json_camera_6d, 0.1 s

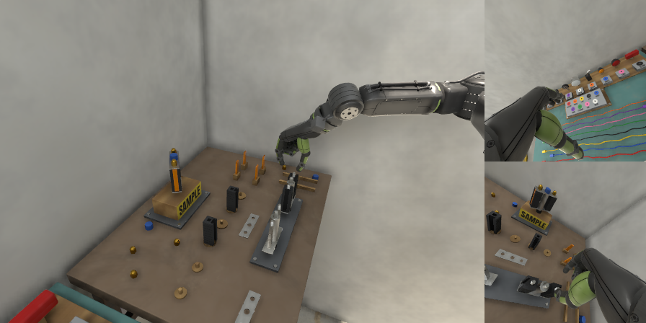R 132 6 765, -2 86 51, -81 -32 49, 22, tips 15 21 125, 15 72 126, 6 43 74, -10 40 66, -21 39 59. L -140 223 -57, -3 85 52, 99 10 -11, 96, tips 15 12 123, 21 -106 124, 4 -106 125, -13 -107 122, -28 -104 102. Base. Camera 547, 3 -85 -52
{"right": {"position": [0.132, 0.006, 0.765], "rotation": [-0.580, 0.407, -0.706, -0.814, -0.315, 0.488], "gripper": 0.022, "thumb": [0.015, 0.021, 0.125], "index": [0.015, 0.072, 0.126], "middle": [0.006, 0.043, 0.074], "ring": [-0.010, 0.040, 0.066], "little": [-0.021, 0.039, 0.059]}, "left": {"position": [-0.140, 0.223, -0.057], "rotation": [0.142, -0.512, 0.847, 0.989, 0.100, -0.105], "gripper": 0.096, "thumb": [0.015, 0.012, 0.123], "index": [0.021, -0.106, 0.124], "middle": [0.004, -0.106, 0.125], "ring": [-0.013, -0.107, 0.122], "little": [-0.028, -0.104, 0.102]}, "base": [0.000, 0.000, 0.000]}

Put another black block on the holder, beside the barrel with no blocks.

{"right": {"position": [0.113, -0.001, 0.757], "rotation": [-0.706, 0.349, -0.616, -0.708, -0.378, 0.597], "gripper": 0.022, "thumb": [0.015, 0.021, 0.125], "index": [0.015, 0.072, 0.126], "middle": [0.007, 0.043, 0.074], "ring": [-0.010, 0.040, 0.066], "little": [-0.021, 0.039, 0.059]}, "left": {"position": [-0.141, 0.223, -0.057], "rotation": [0.142, -0.512, 0.847, 0.989, 0.100, -0.106], "gripper": 0.096, "thumb": [0.015, 0.012, 0.123], "index": [0.021, -0.106, 0.124], "middle": [0.004, -0.106, 0.125], "ring": [-0.013, -0.107, 0.122], "little": [-0.028, -0.104, 0.102]}, "base": [0.000, 0.000, 0.000]}
